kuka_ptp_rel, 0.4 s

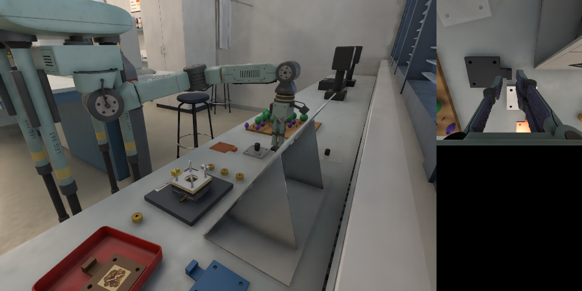R joints -73 99 88 70 82 95 2, 719 376 63, -1 -1 -100, -1 -100 1, 26. Torso joints 561. Base. Camera 953 -372 386, -52 75 -42, 82 57 -1

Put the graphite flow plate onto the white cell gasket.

PTP_REL {A1 -0.11, A2 -0.67, A3 0.52, A4 0.32, A5 0.45, A6 -0.74, A7 -0.10}
